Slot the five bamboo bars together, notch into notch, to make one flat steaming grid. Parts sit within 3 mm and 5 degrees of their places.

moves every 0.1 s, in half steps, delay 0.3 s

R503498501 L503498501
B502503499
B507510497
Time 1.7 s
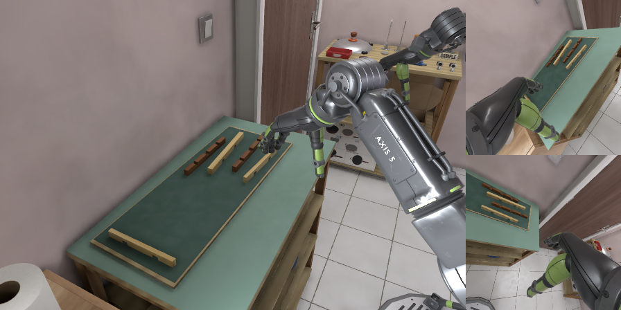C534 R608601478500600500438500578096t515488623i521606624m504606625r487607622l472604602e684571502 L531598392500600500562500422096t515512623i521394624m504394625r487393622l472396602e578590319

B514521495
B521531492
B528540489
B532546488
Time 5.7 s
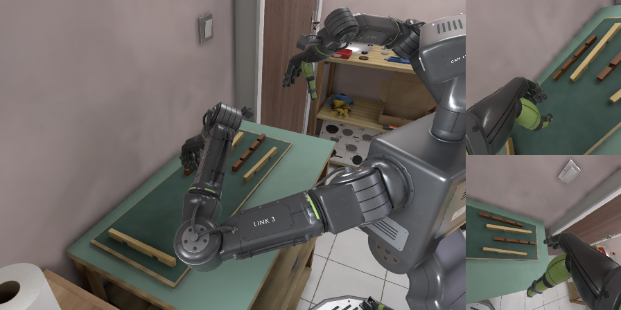C534 R548601484500600500447500585096t515488623i521606624m504606625r487607622l472604602e626571500 L479644450500600500573500432034t515478624i521429625m504429625r488428622l472426609e484630366

L537528613500488500500
L535526614500488500500
L535522614501488502500
L532518607501488502500
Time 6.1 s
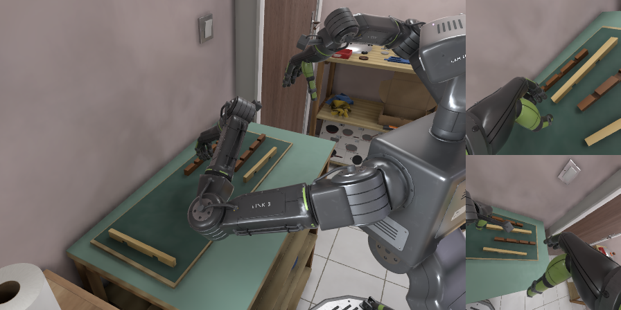C534 R548601484500600500447500585096t515488623i521606624m504606625r487607622l472604602e626571500 L487653478500600500580500440035t515478624i521428625m504428625r488428622l472426609e488639394

L529516595503488501500
L522512576503492501500
L516508554501494502500
L508502532e517486527
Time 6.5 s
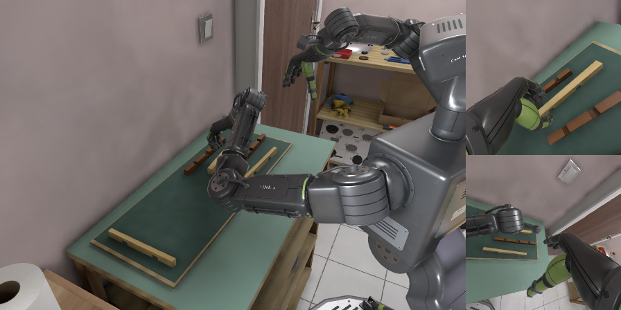C534 R548601484500600500447500585096t515488623i521606624m504606625r487607622l472604602e626571500 L494658502500600499585499447036t515478624i521428625m504428625r488428622l472426609e498639417

L505500515
L503498505502500499500
hold
hold
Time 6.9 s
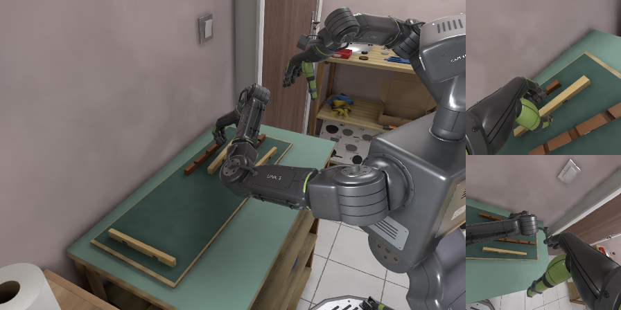C534 R548601484500600500447500585096t515488623i521606624m504606625r487607622l472604602e626571500 L496660512499600499587500451036t515478624i521428625m504428625r488428622l472426609e505637428

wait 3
L501496497
hold
hold
L499500498500498500500
L495504498
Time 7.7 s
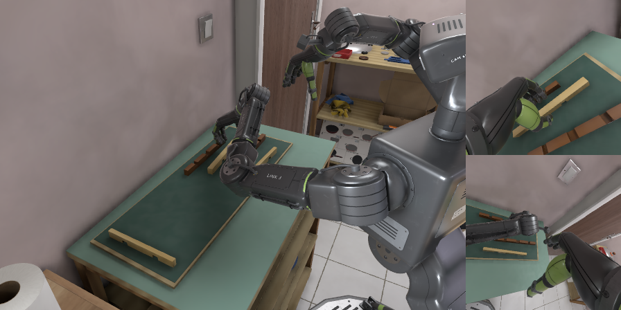C534 R548601484500600500447500585096t515488623i521606624m504606625r487607622l472604602e626571500 L496660513500600500587500451036t515478624i521428625m504428625r488428622l472426609e505637429

L493512499
L493518499
L497524499
L500526500
L502522499
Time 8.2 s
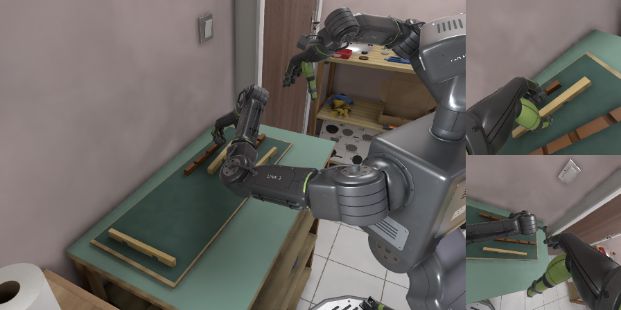C534 R548601484500600500447500585096t515488623i521606624m504606625r487607622l472604602e626571500 L495661513500600500587500451036t515478624i521428625m504428625r488428622l472426609e505637428

L502512499
L502504499
hold
Lm500499501
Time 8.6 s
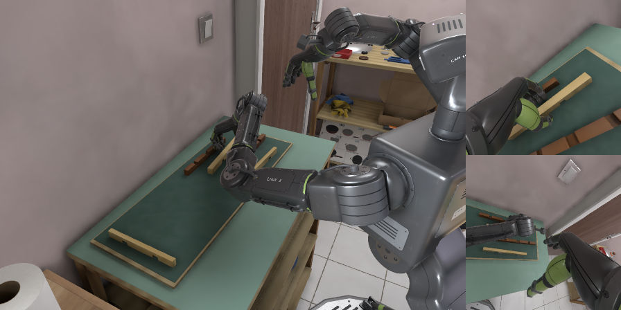C534 R548601484500600500447500585096t515488623i521606624m504606625r487607622l472604602e626571500 L494666513500600500587500452036t515478624i521428625m504428625r488428622l472426609e505640427

hold
Rt500502501i500498501m500498500r500498500l500498501 Lt500498500i500502500m500501501r500503500l500502500
Rt500512501i500488501m500488500r500488500l500491505 Lt500496500i500505500m500505500r500505500l500505500
Rt500511501m500488500r500488500l500492504 Lt500496500m500506500r500505500
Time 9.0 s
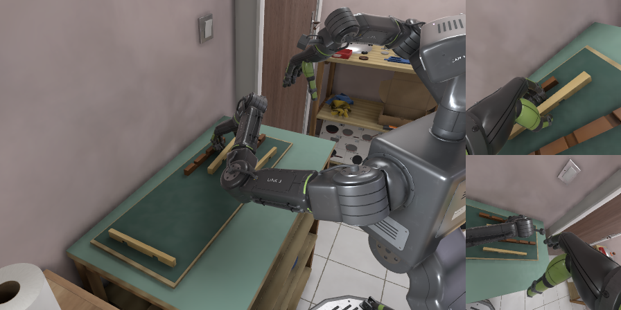C534 R548601484500600500447500585096t515488623i521606624m504606625r487607622l472604602e626571500 L495668513500600500587500451035t515478624i521428625m504429625r488428622l472426609e505640427

Rt500513500i500489500m500488500r500489500l501493504 Lt500496500i500505500m500506499r500505500l500505500
Rt500512500i500489500m500488500r500488500l501489503 Lt500497500i500505500m500506500r500505500l500505500
Rt500513500i500488500m500488500r500488500l500489502 Lt500497500i500505500m500505500r500505500l500506500
Rt500513500i500489500m500488500r500488500l500485501 Lt500497500i500505500m500505500r500505500l500506500
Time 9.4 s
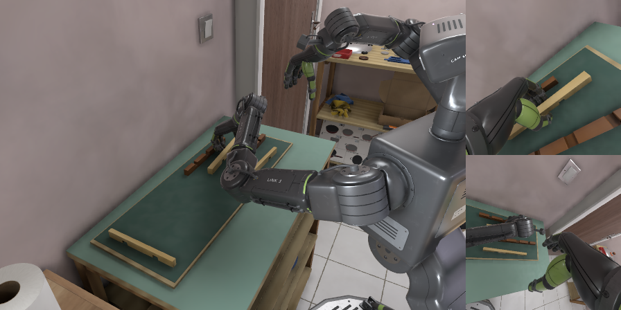C534 R548601484500600500447500585082t515498624i521595626m504596625r488596622l472597606e626571500 L494668513500600500587500451028t515475624i521432625m504433626r488432622l472430609e505640427

Rt500511500i500489500m500488500r500488500l500488500 Lt500496500i500505500m500506500r500505500l500506500
Rt500510500i500493500m500490500r500490500l500496500 Lt500496500i500505500m500505500r500505500l500506500
Rt500502500i500498500m500499500l500497500 Lt500499500i500501500m500501500r500506500l500505500
Rt500499500i500498500m500499500r500498500l500499500 Lt500494499i500502499m500501499
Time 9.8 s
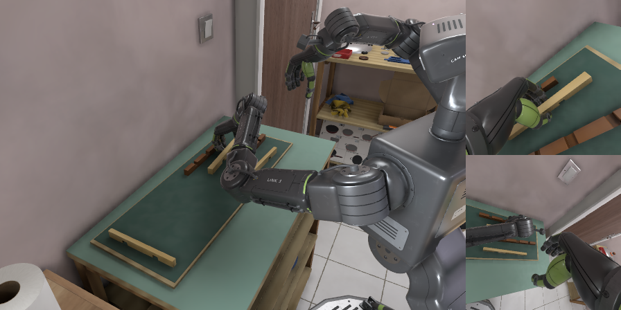C534 R548601484500600500447500585053t515513624i521581626m504581625r488582622l473582609e626571500 L494668513500600500587500451018t515472624i521438625m504439626r488438622l472437610e505640427

Rt500500499m500499500r500499500l500497500 Lt501489497i500505498m500502498r500502499
Rt500506499i500495499m500496499 Lt501486496i500506498m500503498r500503499
Rt500501500i500499500m500499500
Rt500504500i500497500m500499500 Lt501486496i499507498m500505498l501502500
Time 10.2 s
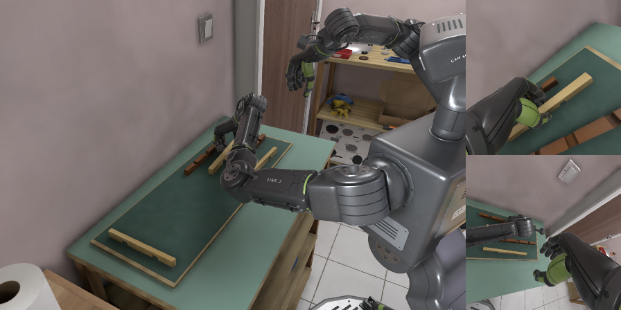C534 R548601484500600500447500585040t515520624i521574626m504574625r488572622l473575609e626571500 L494668513500600500587500451016t515471625i521440626m504441626r487444622l472444610e505640427

Rt500499500i500501500
Rt500505499i500497499m500498499
Rt500499500i500501500m500499500 L502492499
L504482498
R499504503500498500500 L503464497
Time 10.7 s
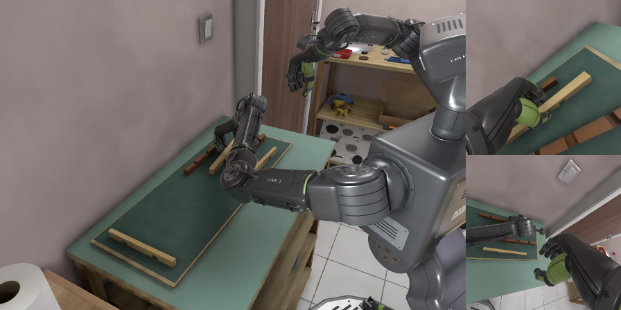C534 R548601484500600500447500585032t515524624i521570625m504571625r488571622l472573609e626571500 L494668513500600500587500451013t516470624i521441625m504442625r487444622l473445610e505640427

R496512506500496500500e503500503 L502450495
R484536518500490500500e508506507 L494452477501512502500t499486496i500508497m501504499r501503499
R469564532500480500500e504530518 L485468448500528500500
R457588544500474500500 L472486411499546498500
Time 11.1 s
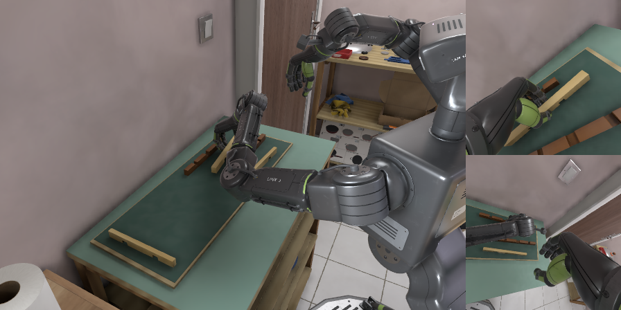C534 R548601484500600500446500584032t515523624i521571625m504570625r488571622l472573609e626571500 L495665513500600500587500451013t516470624i520440626m504442625r487445622l473446610e505639428

R450598550501472502500 L465496386499560498500e428514359
R447602553501470502500 L461498368500568500500
R447604553501470502500 L460498362499572498500
R450606554499470503500 L463498363499572498500
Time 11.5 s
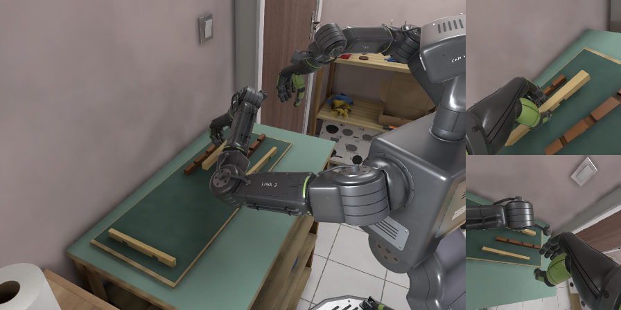C534 R542614491501600500436500577033t515523624i521571625m504570625r488571622l472573609e626577503 L492658502500600500576500435013t516470624i521441625m504443626r488445622l473446610e497639416

R452604553499470503500 L463498367499570498500
R455596550501472502500 L464496375499566498500
R458584544501476502500 L467496385499562498500
R468568537501480502500 L471496399502554499500
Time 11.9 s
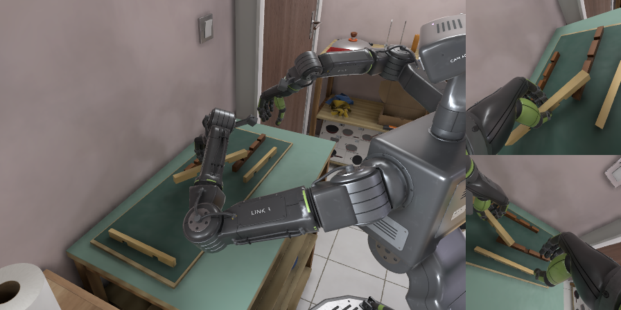C534 R531633501501600500422500563033t515523624i521571625m504570625r488571622l472573609e623593508 L484658477500600500541500409013t516470624i521441625m504443626r488445622l473446610e486637380

R477548526501486502500 L477496418502542499500
R487528515501492502500 L483496440499532498500t498486496i500507498
R494512507501496502500 L490496459499522498500
R499504503 L494498477500512500500
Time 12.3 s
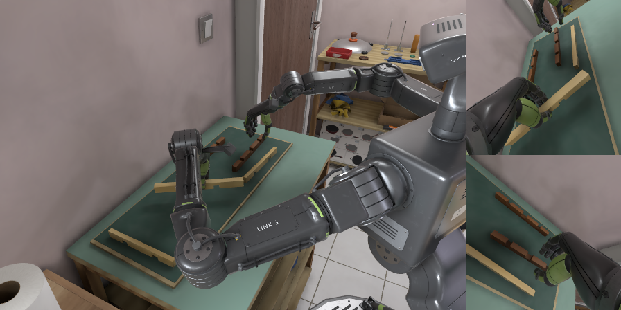C534 R521653512501600500412501547033t515523624i521571625m504570625r488571622l472573609e619606508 L477658452500600500494500400013t516470624i521441625m504443626r488445622l473446610e486627354

L499498487500506500500
L502498495
L501498497
hold
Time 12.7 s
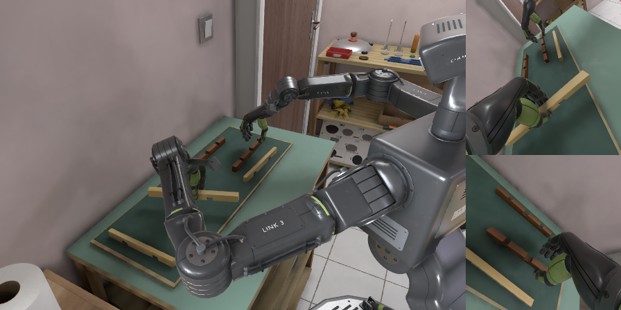C534 R518659515500600500409500542033t515523624i521571625m504570625r488571622l472573609e617609507 L473658440500600501473501404013t516470624i521441625m504442626r488445622l473446610e488622348

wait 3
R504496500
R506494499 L504496500
hold
hold
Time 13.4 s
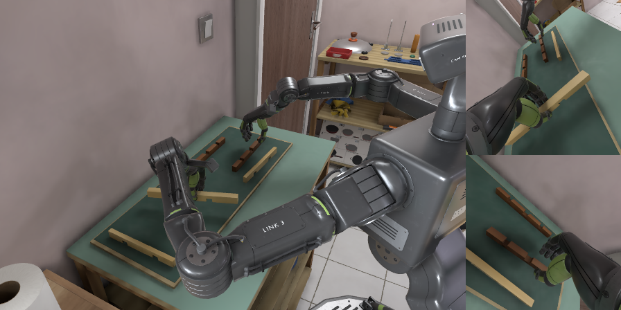C534 R518659515500600500409500542033t515523624i521571625m504570625r488571622l472573609e617609507 L473658439500600501472501404013t516470624i521441625m504442626r488445622l473446610e488621347

hold
R501506502
R500516504
R502526504
R503530501
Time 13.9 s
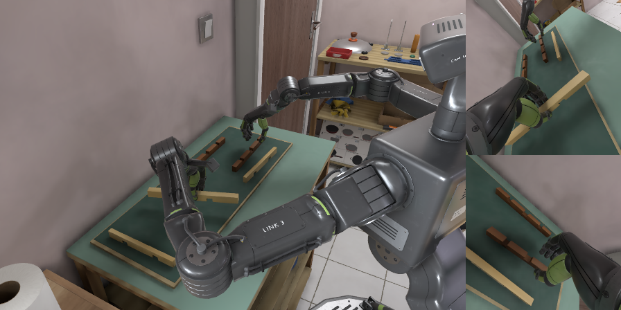C534 R519659515500600500409500542033t515523624i521571625m504570625r488571622l472573609e617608508 L473658439500600501472501404013t516470624i521441625m504442626r488445622l473446610e488621347

R502526499
R502516499500498500500
R502506499
hold
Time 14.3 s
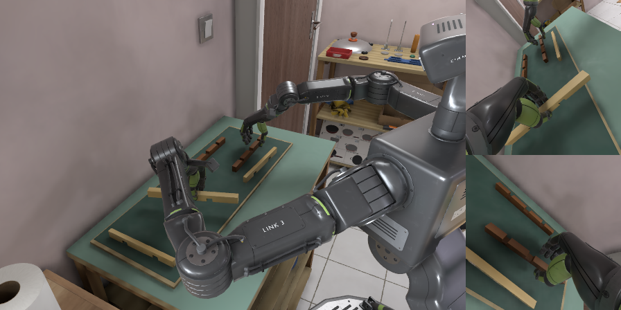C534 R518664516500600500409500542033t515523624i521571625m504570625r488571622l472573609e617611507 L473658439500600501472501404013t516470624i521441625m504442626r488445622l473446610e488621347

hold
hold
Rt500503500i500495500m500495500r500495500l500495500
hold
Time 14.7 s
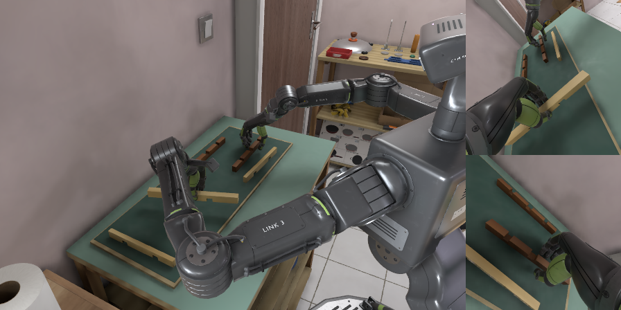C534 R518667516500600500409500541033t515523624i521571625m504570625r488571622l472573609e617613507 L473658439500600501472501404013t516470624i521441625m504442626r488445622l473446610e488621347

Rt500503500i500495500m500495500r500495500l500495500
Rt500503501i500495500m500495500r500495500l500495500
Ri500495500m500495500r500495500l500495500
Rt500504500i500495500m500495500r500494500l500494500
Rt500506500i500495500m500495500r500494500l500494500
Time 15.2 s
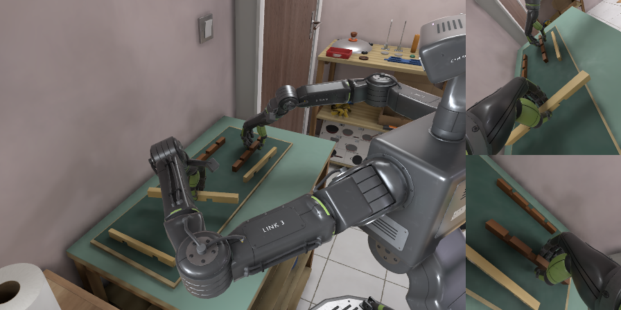C534 R518666516500600500409500541024t515526624i521566625m504565625r488566622l472568609e617613507 L473658439500600501472501404013t516470624i521441625m504442626r488445622l473446610e488621347

Ri500495500m500495500r500494500l500494500 Lt497487496m500503499
Rt500501500i500499500m500499500r500495500l500495500
Rt500506498i500497499m500499499
Rt501512496i500494497m500498498r500498499
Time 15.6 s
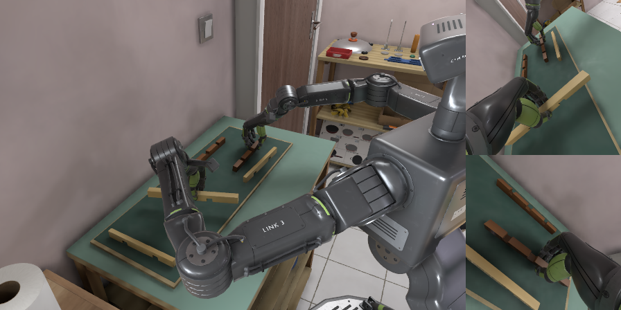C534 R518666516500600500409500541014t515530625i521560626m504559626r488558622l472560609e617613507 L473658439500600501472501404013t516470624i521441625m504442626r488445622l473446610e488621347

Rt501515495i500493497m500497498r500497499
R504494498
R504486498i499491497m500496499l501499500
R502472499t500513496i499490497
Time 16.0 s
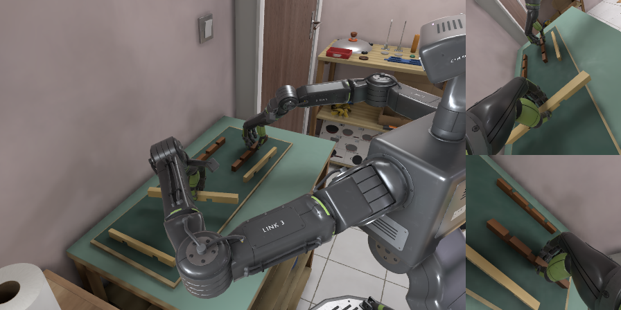C534 R518667516500600500409500541012t516532624i521560625m504558625r487555622l472556609e617613507 L473658439500600501472501404013t515470624i521441625m504442626r488445622l473446610e488621347

R499456498r501497499
R490454487
R473468471
R457484454
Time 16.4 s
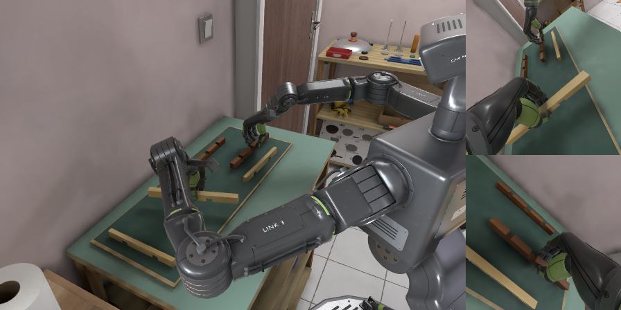C534 R518663516500600500409500541011t516532624i521560625m504557625r487555622l473555609e617611507 L473658439500600501472501404013t515470624i521441625m504442626r488445622l473446610e488621347

R444494440
R444502440
R455512450
R471518467498500501500 Lr500504498
